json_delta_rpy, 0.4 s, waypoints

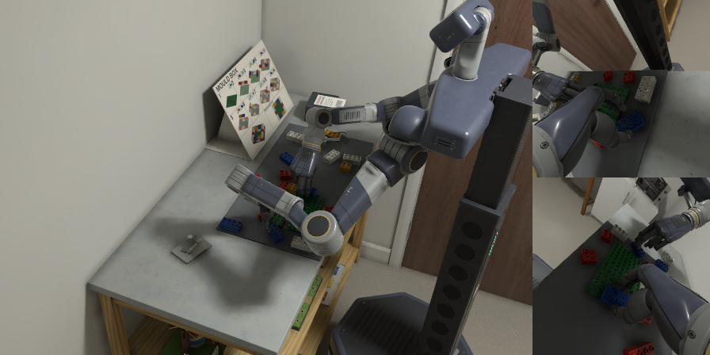R 412 97 40, -1 -1 -100, -18 98 0, 26, tips 15 26 124, 24 66 126, 6 66 125, -10 42 56, -22 42 51. L 387 315 49, -1 0 -100, 49 87 0, 39, tips 15 -19 124, 24 -73 125, 6 -73 125, -10 -41 66, -21 -39 60. Base. Camera -300 1441 1269, 43 -66 -62, -83 -56 3

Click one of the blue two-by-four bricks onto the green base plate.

{"right": {"position": {"x": -1.1, "y": 3.1, "z": -2.0}, "rotation": {"roll": 0.0, "pitch": 0.0, "yaw": -0.1}, "grip": 0.11, "thumb": {"thumb_x": 4.0, "thumb_y": 29.9, "thumb_z": -11.0}, "index": {"index_x": -2.5, "index_y": -16.6, "index_z": -6.2}, "middle": {"middle_x": -0.7, "middle_y": -13.0, "middle_z": -5.4}, "ring": {"ring_x": -0.5, "ring_y": -0.5, "ring_z": 0.7}, "little": {"little_x": 0.4, "little_y": 0.0, "little_z": -0.1}}, "left": {"position": {"x": 0.2, "y": -0.1, "z": -0.1}, "thumb": {"thumb_x": 0.0, "thumb_y": -0.1, "thumb_z": 0.0}, "index": {"index_x": 0.0, "index_y": 0.3, "index_z": -0.1}, "middle": {"middle_x": 0.0, "middle_y": 0.3, "middle_z": -0.1}, "ring": {"ring_x": -0.8, "ring_y": 0.0, "ring_z": 0.1}, "little": {"little_x": 0.7, "little_y": 0.4, "little_z": -0.5}}}
